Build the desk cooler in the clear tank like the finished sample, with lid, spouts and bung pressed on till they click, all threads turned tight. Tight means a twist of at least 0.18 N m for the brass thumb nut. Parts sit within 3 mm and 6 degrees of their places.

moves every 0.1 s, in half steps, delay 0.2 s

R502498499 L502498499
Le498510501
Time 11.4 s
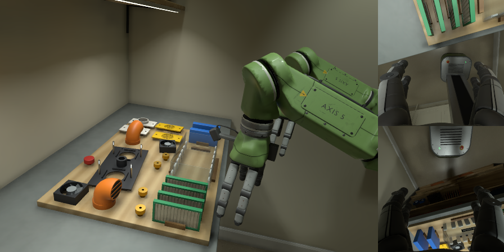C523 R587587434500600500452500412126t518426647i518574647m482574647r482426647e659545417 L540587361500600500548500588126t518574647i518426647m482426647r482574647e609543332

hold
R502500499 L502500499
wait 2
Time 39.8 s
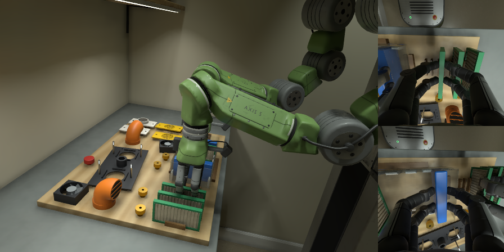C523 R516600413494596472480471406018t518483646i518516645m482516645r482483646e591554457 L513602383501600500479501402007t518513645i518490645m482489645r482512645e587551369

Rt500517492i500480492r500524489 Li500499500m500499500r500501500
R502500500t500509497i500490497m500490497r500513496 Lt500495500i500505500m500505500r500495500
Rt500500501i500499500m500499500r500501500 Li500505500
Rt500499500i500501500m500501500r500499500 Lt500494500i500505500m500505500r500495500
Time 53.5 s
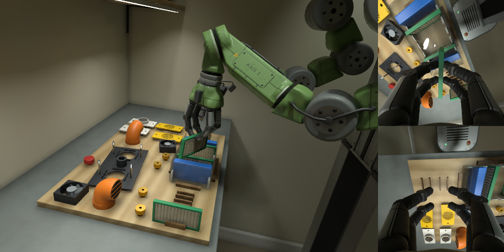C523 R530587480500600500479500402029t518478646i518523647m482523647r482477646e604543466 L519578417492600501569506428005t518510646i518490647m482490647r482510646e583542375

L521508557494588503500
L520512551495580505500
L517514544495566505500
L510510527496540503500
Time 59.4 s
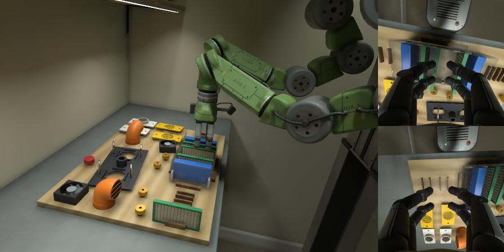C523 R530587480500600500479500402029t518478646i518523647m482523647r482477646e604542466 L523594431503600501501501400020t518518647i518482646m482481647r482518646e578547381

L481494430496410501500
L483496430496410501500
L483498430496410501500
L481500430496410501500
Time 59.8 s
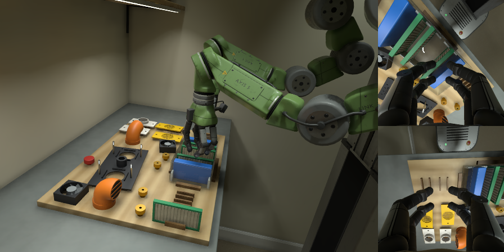C523 R530587480500600500479500402029t518478646i518523647m482523647r482477646e604542466 L519592417503600501561499420020t518518647i518482646m482482647r482518646e581545375

L481500432496410501500e506494487
L481500430498410500500e504496489
L481500430498410500500e504496489
L483500430496412503500
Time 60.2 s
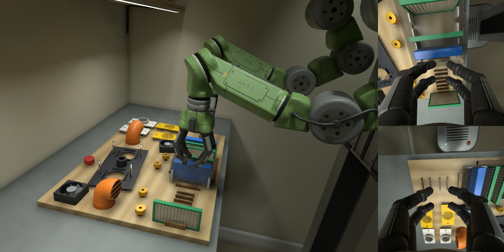C523 R530587480500600500479500402029t518478646i518523647m482523647r482477646e604542466 L515592402502600500597498474020t518518647i518482646m482482647r482518646e583542372

L483502430496412503500
L481504432496410503500e495500493
L481504432498410500500e491504493
L481504430498410500500e491500493
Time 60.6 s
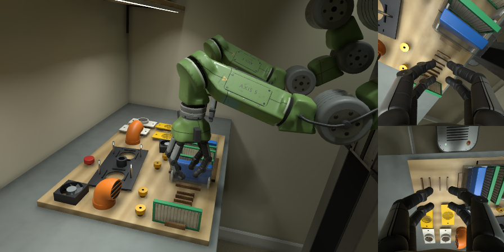C523 R530587480500600500479500402029t518478646i518523647m482523647r482477646e604542466 L510593387501600500592499539020t518518647i518482646m482482647r482518646e584540370

L481506432496412503500e491498493
L484512440496422503500
L488512449498436502500
L495506470498462502500
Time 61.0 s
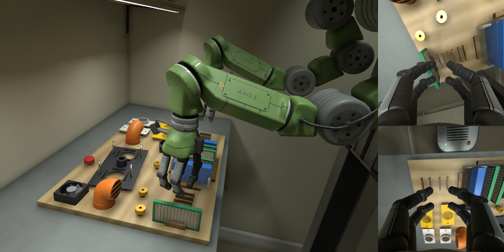C523 R530587480500600500479500402029t518478646i518523647m482523647r482477646e604542466 L506594373501600500549500587020t518518647i518482646m482482647r482518646e581540368

L500502490
L502500500
hold
L500500502t500497500i500502500m500502500r500498500
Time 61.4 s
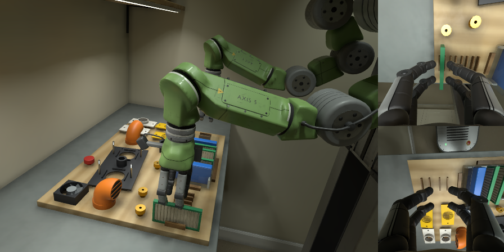C523 R530587480500600500479500402029t518478646i518523647m482523647r482477646e604542466 L504596366501600499520501598020t518518647i518482646m482482647r482518646e581540368

L498510502t500496499i500504499m500506498r500496499
L497520505t500498500i500502500m500502500r500499500
L499526504502500502500t500497499i500504499m500505499r500496499
L500524502t500500501i500500501m500499501r500500501
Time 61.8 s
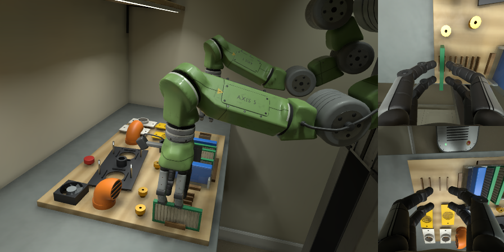C523 R530587480500600500479500402029t518478646i518523647m482523647r482477646e604542466 L504597366500600499521501598016t518516646i518484646m482484647r482516646e580541368

L502514500
L502504500
Lt500501500m500499500
hold
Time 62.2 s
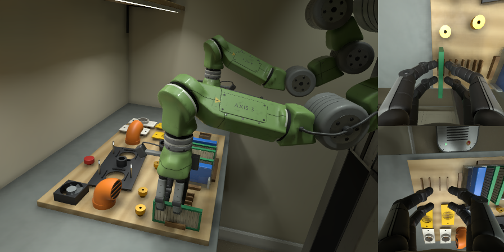C523 R530587480500600500479500402029t518478646i518523647m482523647r482477646e604542466 L503602367500600500521500598014t518515647i518485647m482486647r482515646e580543368

Lt500496500i500504500m500504500r500497500
Lt500494500i500506500m500505500r500495500
Lt500494500i500506500m500505500r500494500
Lt500499500i500503500m500506500r500494500
Lt500496498i500505498m500505498r500496498
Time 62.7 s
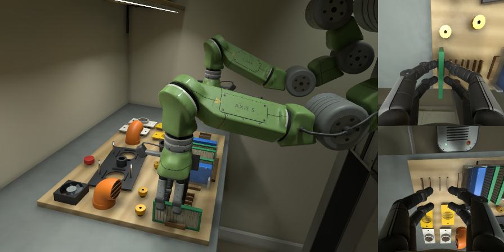C523 R530587480500600500479500402029t518478646i518523647m482523647r482477646e604542466 L503602367500600500521500598009t518512647i518487647m482488647r482513647e580543368

Lt500492496i500512494m500511495r500490495
Lt500487494i500518491m500516492r500484492
Lm500517492r500483492
Lm500516492
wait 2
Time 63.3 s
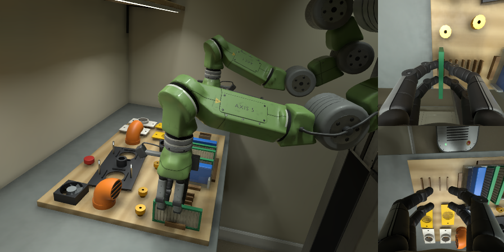C523 R530587480500600500479500402029t518478646i518523647m482523647r482477646e604542466 L503602367500600500521500598005t518510647i518490647m482490647r482511646e580543368

hold
L502494500
L502474502500502500500
L503450506500508500500
L504434522500532500500e496488503
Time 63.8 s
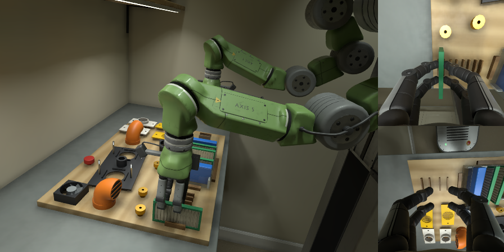C523 R530587480500600500479500402029t518478646i518523647m482523647r482477646e604542466 L503601366500600500521500598005t518510647i518490647m482490646r482511646e580542368

L509432541498556502500e497494507
L509444555498576502500e499496508
L512458561498586502500e499494508
Re500498500 L514470563500590502500e499500508
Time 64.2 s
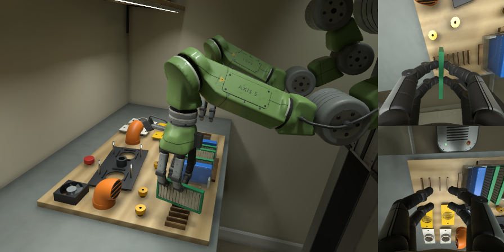C523 R530587480500600500479500402029t518478646i518523647m482523647r482477646e604543466 L504588372498600499547502588005t518510647i518490647m482490646r482511646e580540368

L516476562500590500500
L516482562498590500500
L516484562498590502500
L520488562498588502500
